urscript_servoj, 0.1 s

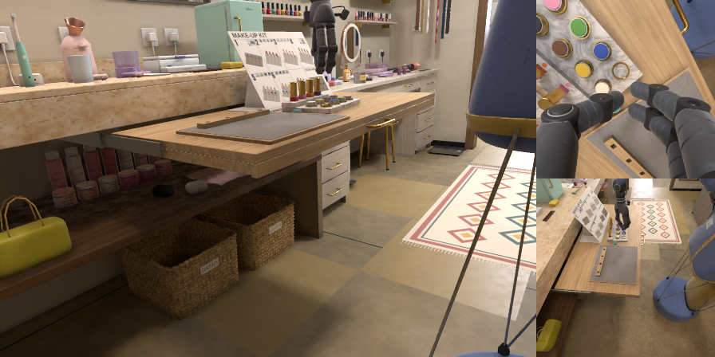R joints 129 31 -126 117 -61 25 26, 670 -142 952, -3 3 -100, -82 57 4, 5, tips 0 -14 176, 15 14 178, -15 14 177. Torso joints 567. Base. Camera -41 779 987, 69 -65 -31, -70 -71 -7
servoj([2.2579, 0.5411, -2.2050, 2.0480, -1.0686, 0.4348, 0.4580])
rq_move(246)
set_thumb([0.000, -0.014, 0.176])
set_index([0.015, 0.014, 0.178])
set_middle([-0.015, 0.014, 0.177])
set_torso([0.567])
set_base([0.000, 0.000, 0.0000])

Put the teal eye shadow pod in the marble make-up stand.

servoj([2.2568, 0.5356, -2.2039, 2.0479, -1.0747, 0.4345, 0.4596])
rq_move(255)
set_thumb([0.000, -0.010, 0.176])
set_index([0.015, 0.011, 0.178])
set_middle([-0.015, 0.012, 0.178])
set_base([0.000, 0.000, -0.0005])
